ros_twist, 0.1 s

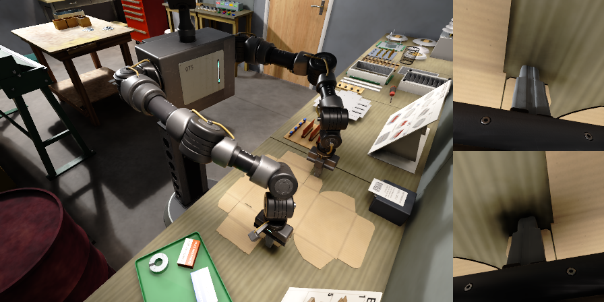R 662 -178 12, 0 -2 -100, -99 -14 0, 0. L 603 211 12, -1 2 -100, 99 16 0, 0. Base. Camera 862 -543 776, -55 50 -66, 68 73 -1

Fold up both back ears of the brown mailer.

right_twist: {linear: {x: -0.004, y: 0.001, z: 0.042}, angular: {x: 0.00, y: 0.00, z: 0.00}}
right_gripper: {position: 0.000}
left_twist: {linear: {x: 0.003, y: 0.000, z: 0.041}, angular: {x: 0.00, y: 0.00, z: 0.00}}
left_gripper: {position: 0.000}
cmd_vel: {linear: {x: 0.000, y: 0.000}, angular: {z: 0.00}}
